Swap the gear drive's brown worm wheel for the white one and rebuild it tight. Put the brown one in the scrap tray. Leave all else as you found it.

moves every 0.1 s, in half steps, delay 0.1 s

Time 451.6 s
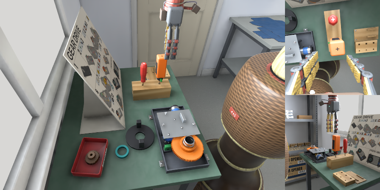C544 R529589420500600499491501600072e601449394

R501496497
hold
hold
hold
hold
R503496497
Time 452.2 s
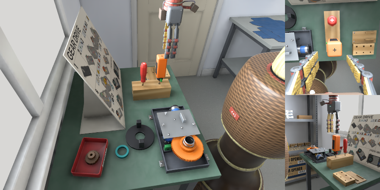C544 R529589421500600500487500599072e601449395

hold
hold
hold
R502520499
R503548501
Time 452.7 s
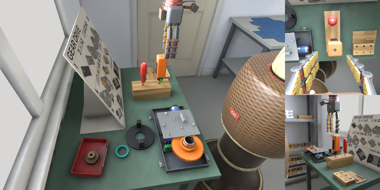C544 R529589421500600500487500599072e601449395

R503580501
R503596501
R504606498
R505602498
R505584498
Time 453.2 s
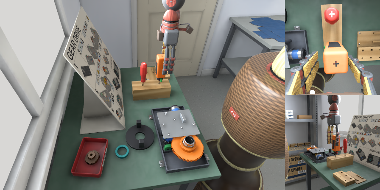C544 R529612421501600500488500599072e589458399

R504562498501498502472
R504532498
R504510498
hold
hold
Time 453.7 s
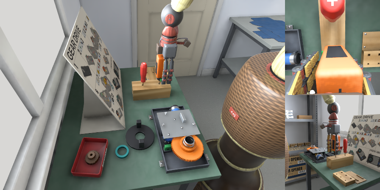C544 R529624421500600500487500599065e581466402

hold
hold
R501498497
R501498497
hold
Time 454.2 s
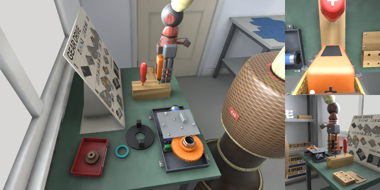C544 R529624421500600500487500599044e581466402

hold
R502486499500500500509
R502474499
R497468499
R493474499
R482484499
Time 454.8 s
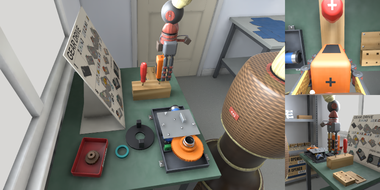C544 R529620421500600500487500599049e583464401

R476494500500500500460
R482500499500500500460
R495502498500500500460
hold
R504496498
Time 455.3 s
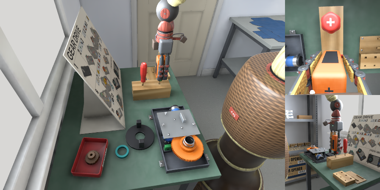C544 R524619421500600500487500599053e581465401

R504496498500500500460
R502496499500500500460
R502496499500500500490
R502496499500500500490
R502496499500500500490
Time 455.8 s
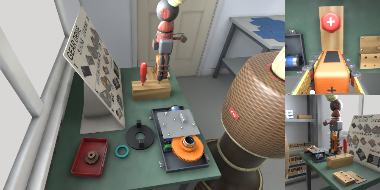C544 R524619421500600500487500599042e581464401

hold
hold
hold
hold
R502472499
R502444499
